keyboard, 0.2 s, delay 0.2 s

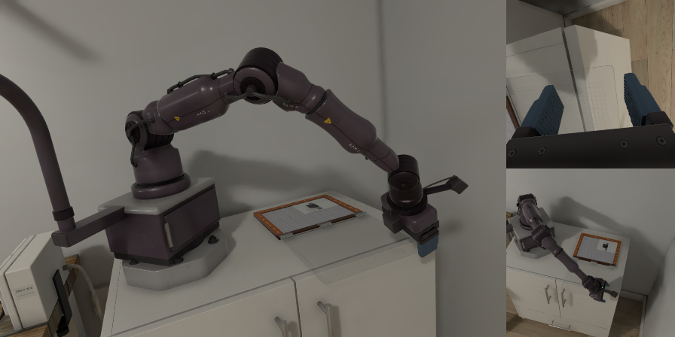R 288 329 624, 25 88 41, 31 33 -89, 74. Camera 358, -3 22 97, 99 14 0

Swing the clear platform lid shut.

> f1 w4
